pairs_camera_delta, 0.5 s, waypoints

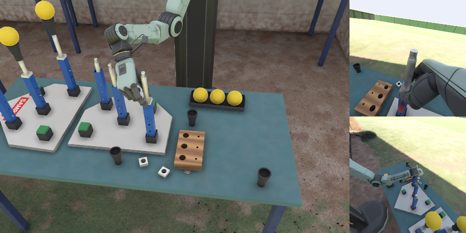R -110 -67 1119, 48 69 55, -16 68 -72, 13, tips 22 36 148, 21 82 149, 8 54 76, -13 52 67. Base. Camera 991, -3 -71 -71

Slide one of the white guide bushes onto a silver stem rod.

position x=+1 y=+9 z=+9 rotation rx=+0.9 ry=+0.1 rz=+0.0 grip=-13 thumb thumb_x=+4 thumb_y=+46 thumb_z=-22 index index_x=+9 index_y=-47 index_z=-22 middle middle_x=+0 middle_y=+0 middle_z=+0 ring ring_x=+0 ring_y=+0 ring_z=+0 | base forward=+0 left=+0 turn_left=+0.0
